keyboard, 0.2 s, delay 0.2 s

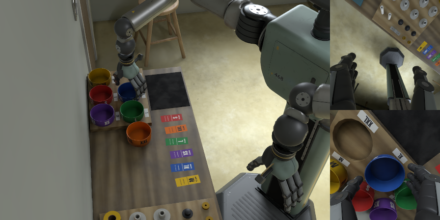R -151 1285 1289, 0 100 -1, 85 0 -53, 103, tips 0 -62 145, 23 60 147, 0 60 147, -23 59 147. L 292 989 623, 0 100 0, -65 0 76, 126, tips 0 76 145, 23 -74 147, 0 -74 147, -23 -74 147. Base. Camera 2172, 0 74 67, 100 0 0

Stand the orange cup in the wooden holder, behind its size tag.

R> d6 r16 s25
